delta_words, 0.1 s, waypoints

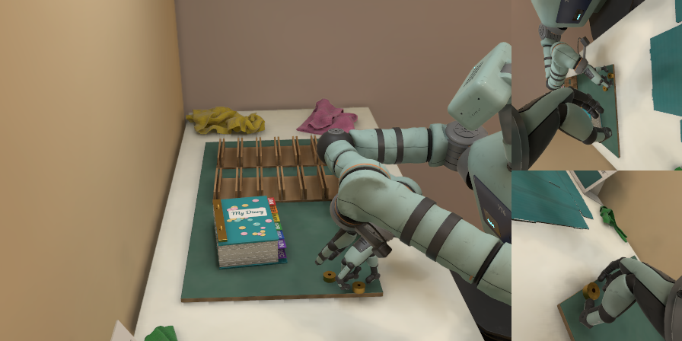R 186 781 1046, 0 100 0, -92 0 -39, 23, tips 14 14 91, 14 64 91, 5 36 62. L 101 599 891, -56 82 9, -46 -22 -86, 26, tips 13 -20 105, 20 -59 105, 6 -59 105. Base. Camera 800, -1 44 90, 100 3 0

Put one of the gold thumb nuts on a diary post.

R right 1 down 8 cw 1 close 1t500500500i500500500m500500500 L right 0 tipaway 0 close 1t500499500i500499500m500500500 B500500499
